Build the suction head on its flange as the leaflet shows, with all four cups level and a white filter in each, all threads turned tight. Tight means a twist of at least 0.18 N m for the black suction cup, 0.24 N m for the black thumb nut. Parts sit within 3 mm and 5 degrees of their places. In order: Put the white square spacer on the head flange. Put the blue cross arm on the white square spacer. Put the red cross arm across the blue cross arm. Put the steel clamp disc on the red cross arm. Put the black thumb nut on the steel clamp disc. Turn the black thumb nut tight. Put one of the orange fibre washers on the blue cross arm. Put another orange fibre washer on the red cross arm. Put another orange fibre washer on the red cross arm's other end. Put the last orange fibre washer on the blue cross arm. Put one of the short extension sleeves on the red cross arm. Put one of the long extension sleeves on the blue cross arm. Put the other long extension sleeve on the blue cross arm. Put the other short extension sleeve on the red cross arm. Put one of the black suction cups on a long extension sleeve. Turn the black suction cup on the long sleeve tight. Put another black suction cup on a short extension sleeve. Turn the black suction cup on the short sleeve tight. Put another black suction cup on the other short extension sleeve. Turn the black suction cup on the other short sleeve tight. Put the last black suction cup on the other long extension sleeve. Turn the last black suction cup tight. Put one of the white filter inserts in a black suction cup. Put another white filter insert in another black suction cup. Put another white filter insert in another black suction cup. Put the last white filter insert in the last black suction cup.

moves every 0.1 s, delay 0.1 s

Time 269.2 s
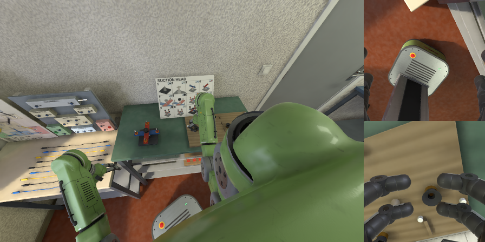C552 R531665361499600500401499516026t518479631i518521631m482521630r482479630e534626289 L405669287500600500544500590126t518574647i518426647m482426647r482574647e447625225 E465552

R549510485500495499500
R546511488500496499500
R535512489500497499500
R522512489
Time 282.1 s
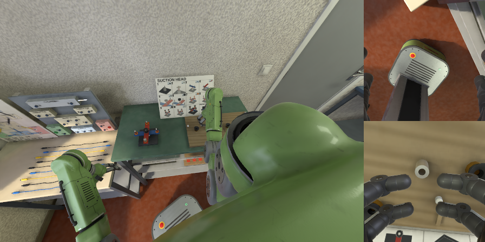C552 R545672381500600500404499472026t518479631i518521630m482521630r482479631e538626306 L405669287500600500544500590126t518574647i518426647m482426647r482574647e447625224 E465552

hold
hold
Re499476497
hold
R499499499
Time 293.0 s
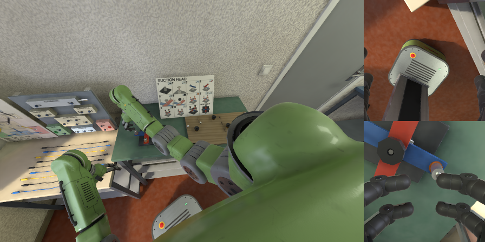C552 R432656363499600500420500440026t518479630i518521630m482521631r482479631e489612313 L406669287500600500544500590126t518574647i518426647m482426647r482574647e448625224 E465552

R557499506499492499500
R558501506499491499500
R557504506499491499500
R557505506500491499500
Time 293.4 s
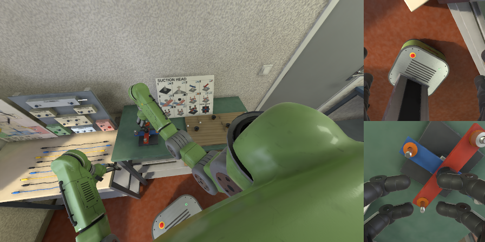C552 R454655366499600500428500431026t518479630i518521630m482521631r482479631e502617310 L405669287500600500544500590126t518574647i518426647m482426647r482574647e447625224 E465552

R557505506500492499500
R557505506500492499500
R557506506499491499500
R557506506499491499500
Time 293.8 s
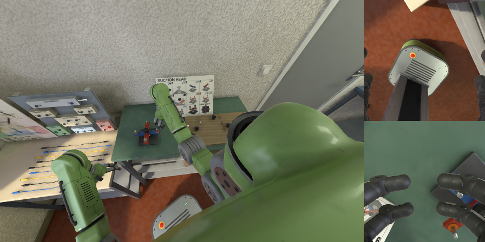C552 R477657369499600501436500423026t518479630i518521630m482521631r482479631e515620306 L405669287500600500544500590126t518574647i518426647m482426647r482574647e447625225 E465552

R557505506500492499500
R556505506500492499500
R556505506500491498500
R556505506500491498500
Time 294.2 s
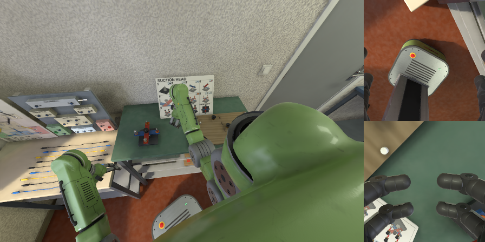C552 R500659372499600500446499416026t518479630i518521630m482521631r482479631e524621302 L405669287500600500544500590126t518574647i518426647m482426647r482574647e447625225 E465552

R556505505500492499500
R556505506500492499500
R556505505500492499500
R556505506500492499500
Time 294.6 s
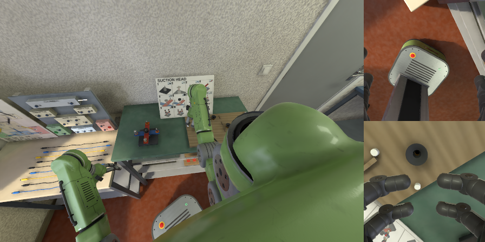C552 R523661374499600500457499410026t518479630i518521630m482521631r482479631e532621301 L405669287500600500544500590126t518574647i518426647m482426647r482574647e447625225 E465552

R555505506501492499500
R555504506501491499500
R555504505500491499500
R555504505500492500500
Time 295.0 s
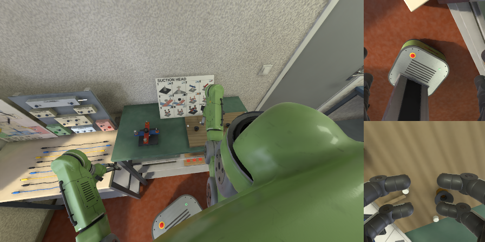C552 R546663377500600500468500405026t518479630i518521630m482521631r482479631e539620303 L405669287500600500544500590126t518574647i518426647m482426647r482574647e447625225 E465552

R555505505501492499500
R555505505501492499500
R555505505500492499500
R555505506500492499500
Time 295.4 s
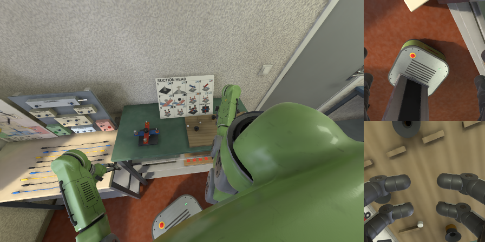C552 R569666380499600500480500402026t518479630i518521630m482521631r482479631e547618308 L405669287500600500544500590126t518574647i518426647m482426647r482574647e447625225 E465552

R554507506501492499500
R551508505501492499500
R539509503501494499500
R526508502501496499500
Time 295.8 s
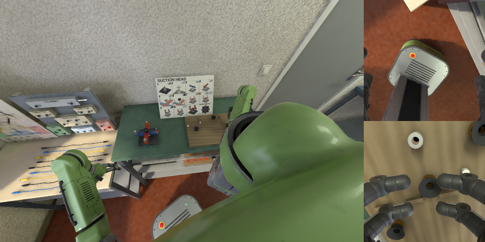C552 R591669383499600499492499400026t518479630i518521630m482521631r482479631e558615314 L405669287500600500544500590126t518574647i518426647m482426647r482574647e447625224 E465552

R512505500
R504501499
hold
R499499499
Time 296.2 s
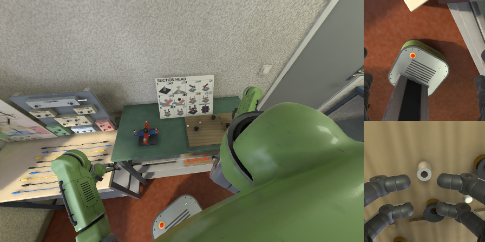C552 R598672383500600500495500400026t518479630i518521630m482521631r482479631e561614316 L405669287500600500544500590126t518574647i518426647m482426647r482574647e446625224 E465552

hold
hold
R499499499
R498499499
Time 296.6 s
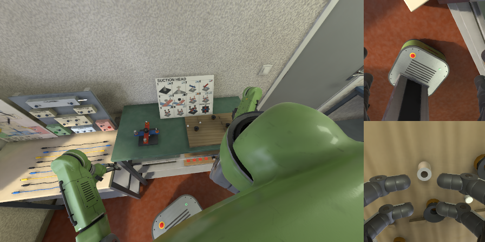C552 R598672383500600500495500400026t518479630i518521630m482521631r482479631e561614316 L405669287500600500544500590126t518574647i518426647m482426647r482574647e446625225 E465552

hold
hold
hold
R499505499
R499512499
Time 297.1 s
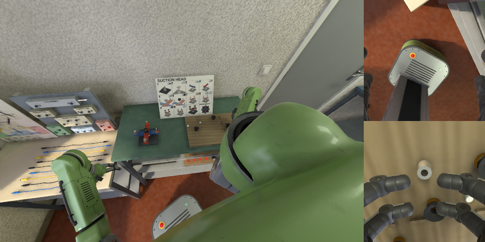C552 R598672384500600500495500400026t518479630i518521630m482521631r482479631e561615316 L405669287500600500544500590126t518574647i518426647m482426647r482574647e447625225 E465552

R499516499
R499515498
R500512498
R500507498
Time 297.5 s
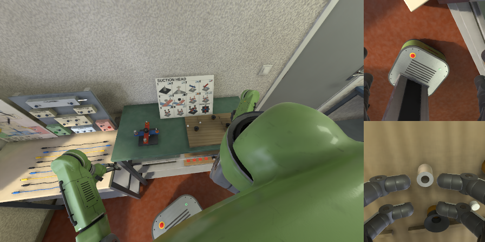C552 R598678384500600500495500400026t518479630i518521630m482521631r482479631e561617316 L405669287500600500544500590126t518574647i518426647m482426647r482574647e446625224 E465552

R500503499
Re499491499
Re499490499
Rt500504500i500498500m500497499r500503500
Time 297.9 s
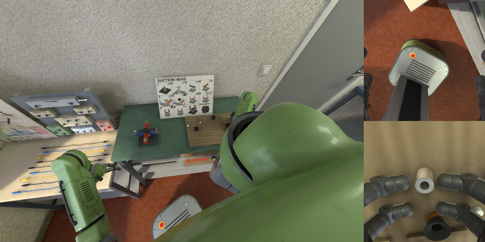C552 R598680384500600500495500400026t518479630i518521630m482521631r482479631e561617316 L405669287500600500544500590126t518574647i518426647m482426647r482574647e446625225 E465552

Rt500506500i500495500m500495499r500505500
R500498499m500495500r500505500
Rt500503500i500495500m500495500r500505500
Rt500502500i500495500m500495500r500505500
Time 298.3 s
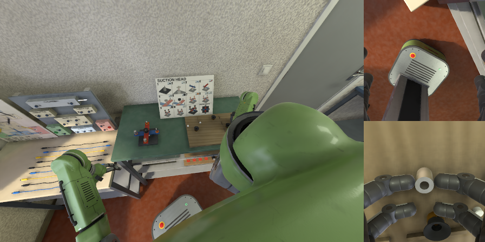C552 R598680384500600500495500400017t518484630i518517630m482517630r482483631e561616316 L405669287500600500544500590126t518574647i518426647m482426647r482574647e447625225 E465552

Rt500502500i500495500m500495500r500505500
Rt500497500i500501500m500495500r500505500
Rm500495500r500505500
Rm500495500r500505500
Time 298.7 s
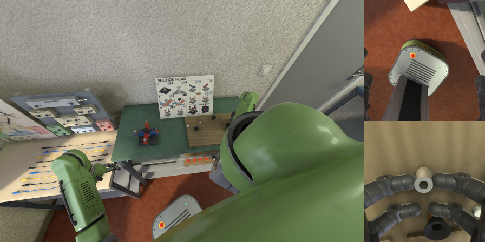C552 R598680384500600500495500400015t518484631i518515631m482511631r482489631e561616316 L405669287500600500544500590126t518574647i518426647m482426647r482574647e447625225 E465552

Rm500495500r500505500
Rt500503499i500498499m500499499r500501499
Rt500506499i500494498m500497498r500504498
Rt500507500i500495500m500497500r500503500
